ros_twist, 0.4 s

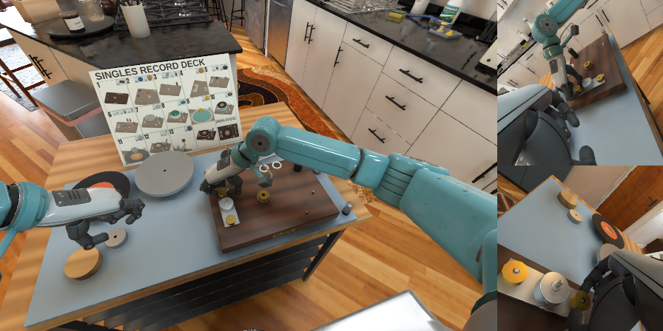R 485 -60 60, -1 -1 -100, 30 95 -1, 13, tips 16 27 106, 18 66 108, 7 45 63. L 387 151 174, 1 0 -100, -42 91 0, 19, tips 17 -23 106, 17 -70 108, 6 -44 74. Base. Head -18 49. Camera 142 -24 561, 63 -20 -75, -30 -95 0

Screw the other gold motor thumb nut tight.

right_twist: {linear: {x: -0.001, y: 0.005, z: 0.002}, angular: {x: 0.01, y: 0.00, z: 1.90}}
right_gripper: {position: 0.009}
right_thumb: {thumb_x: 0.003, thumb_y: 0.011, thumb_z: 0.001}
right_index: {index_x: 0.000, index_y: -0.008, index_z: 0.000}
right_middle: {middle_x: 0.000, middle_y: -0.002, middle_z: 0.027}
left_twist: {linear: {x: 0.000, y: 0.000, z: 0.000}, angular: {x: 0.00, y: 0.00, z: 0.00}}
left_gripper: {position: 0.019}
left_thumb: {thumb_x: 0.000, thumb_y: 0.000, thumb_z: 0.000}
left_index: {index_x: 0.000, index_y: 0.000, index_z: 0.000}
left_middle: {middle_x: 0.000, middle_y: 0.000, middle_z: 0.000}
cmd_vel: {linear: {x: 0.000, y: 0.000}, angular: {z: 0.000}}
head: {pan: 0.00, tilt: 0.00}
